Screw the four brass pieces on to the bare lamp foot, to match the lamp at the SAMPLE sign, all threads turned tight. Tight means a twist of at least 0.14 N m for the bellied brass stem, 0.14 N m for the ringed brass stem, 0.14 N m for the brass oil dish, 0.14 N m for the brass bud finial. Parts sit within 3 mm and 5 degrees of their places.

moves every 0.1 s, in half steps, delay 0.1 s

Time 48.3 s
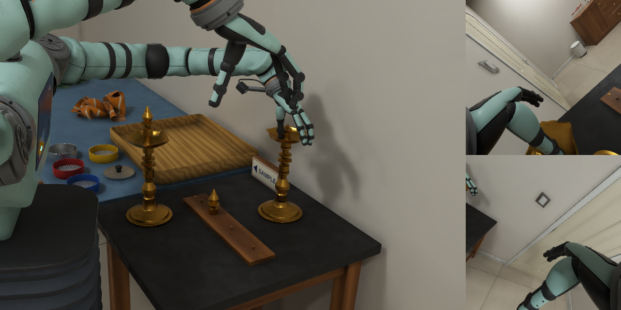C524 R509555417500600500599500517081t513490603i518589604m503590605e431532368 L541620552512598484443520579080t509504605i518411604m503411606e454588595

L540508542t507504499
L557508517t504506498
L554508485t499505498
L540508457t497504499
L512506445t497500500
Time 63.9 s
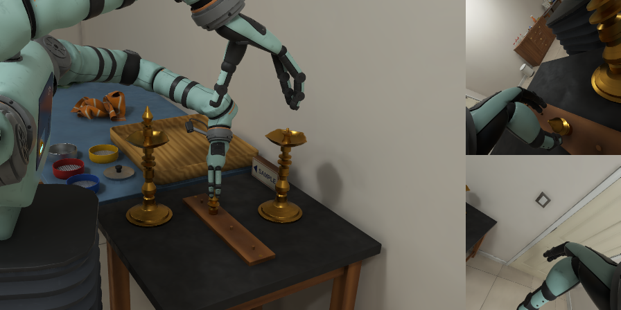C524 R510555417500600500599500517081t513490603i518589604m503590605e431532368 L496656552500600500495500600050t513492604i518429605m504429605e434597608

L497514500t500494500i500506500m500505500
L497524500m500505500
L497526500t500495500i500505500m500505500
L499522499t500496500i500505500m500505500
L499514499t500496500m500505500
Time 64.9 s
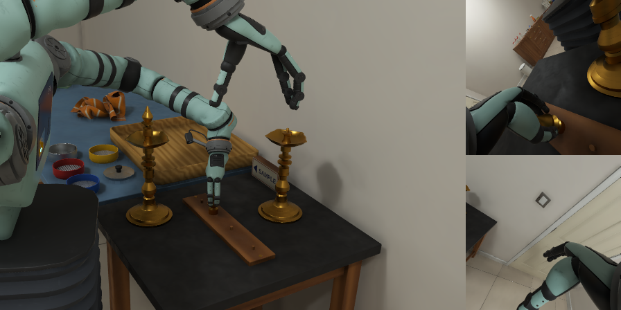C524 R509555417500600500599500517081t513490603i518589604m503590605e431532368 L496664552500600500495500600023t513480604i518443605m504445605e435601606

Lt500496500i500504500m500505500
Lt500501500i500504500m500505500
Li500504500m500503500
Li500504500m500499500
Li500504500
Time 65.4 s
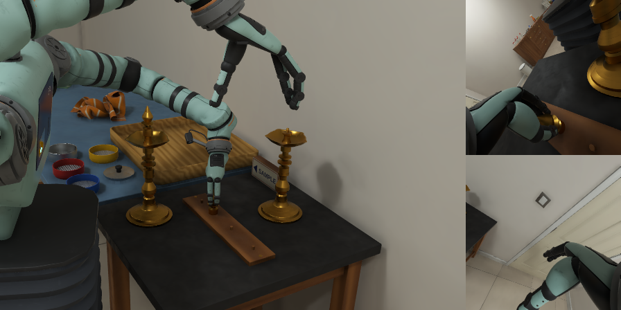C524 R509555417500600500599500517081t513490603i518589604m503590605e431532368 L496664552500600500495500600018t513480605i518449605m504449606e435601606

Li500505500
Lt500495499i500501499m500502499
Lt500491498i499503498m500504499
L499494501
L497492500t500492498i499504498
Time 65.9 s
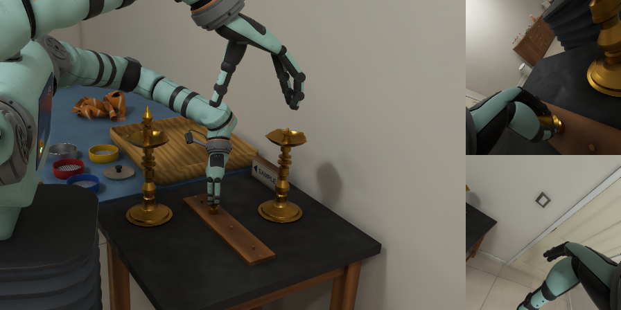C524 R510555417500600500599500517081t513490603i518589604m503590605e431532368 L496663552500600500495500600015t513478604i517450605m504449605e435601606

L499486499t501491498i500506498m500504498
L499482499t501490498
L497476500
L497470500
L499470499t500489497i499507497m500505498
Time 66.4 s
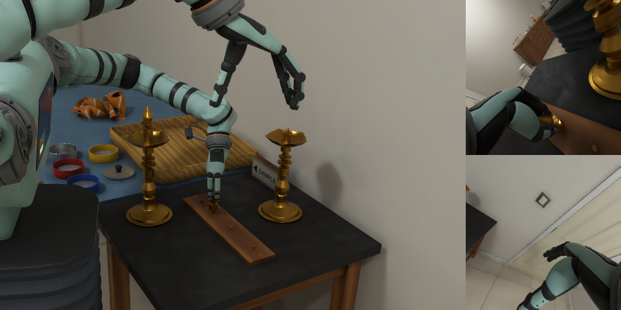C524 R509555417500600500599500517081t513490603i518589604m503590605e431532368 L496659552500600500495500600014t513477604i518451605m503449605e434598607

L500476500t501487497i499508497
L499486501t501486496
hold
Lm501505498
Li500508497
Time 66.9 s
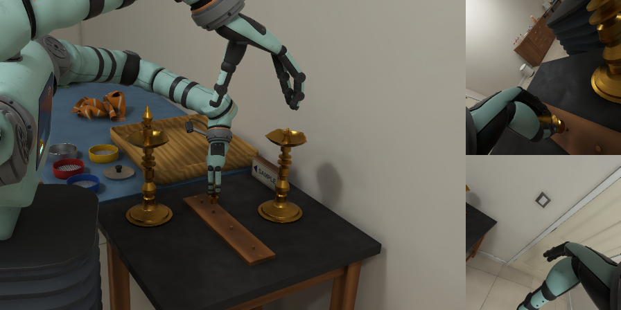C524 R509555417500600500599500517081t513490603i518589604m503590605e431532368 L496656552500600500495500600013t513477604i517451604m503450605e434597608

L499494499500498500500
L501484499500488500500
L504472502500476500500
L508460503500462500500
L514450503499450499500
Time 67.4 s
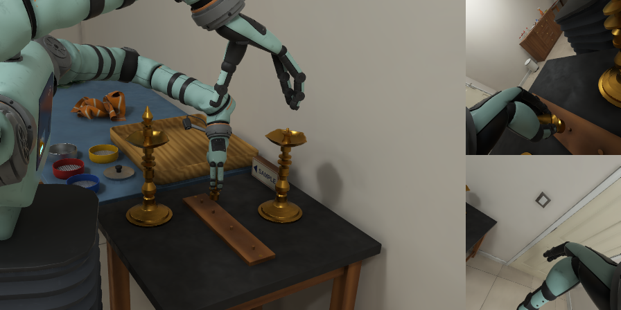C524 R510555417500600500599500517081t513490603i518589604m503590605e431532368 L497651552499600500477500597013t513477604i518451604m504449605e432593610

L514446503499448499500
L514448503500448500500
L514448503500448500500
L514446503500448500500
L514446503500448500500
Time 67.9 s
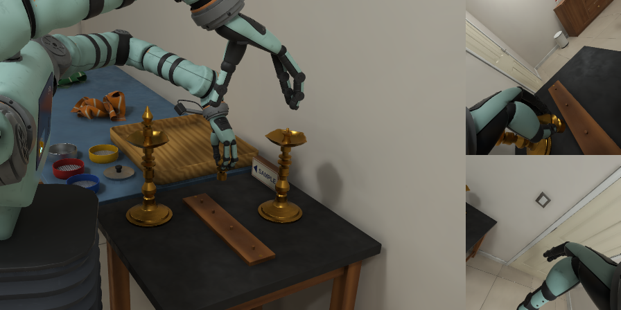C524 R509555417500600500599500517081t513490603i518589604m503590605e431532368 L502637553500600500433500574013t513477604i518451604m504449605e429582613

L514448503500446500500
L513446502499446499500
L513446502499448499500
L514448503499448501500
L514448503499448501500t500487496m500506497
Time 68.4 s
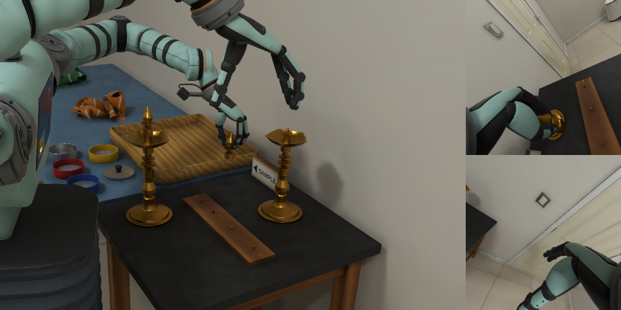C524 R509555417500600500599500517081t513490603i518589604m503590605e431532368 L506624554500600499405500532013t513477604i518451604m504449605e430574612

L514446500500446500500
L514446500500446500500
L516446502500448500500
L518448505501448501500
L528448507501448501500
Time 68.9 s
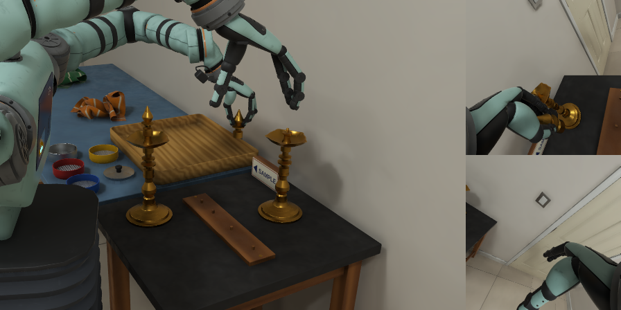C524 R509555417500600500599500517081t513490603i518589604m503590605e431532368 L512608555500600499403500477013t513477604i518451604m504450605e438566608

L542454507500454500500
L562468511500468500500
L577482515500482500500
L583492515
L577500515501498499500
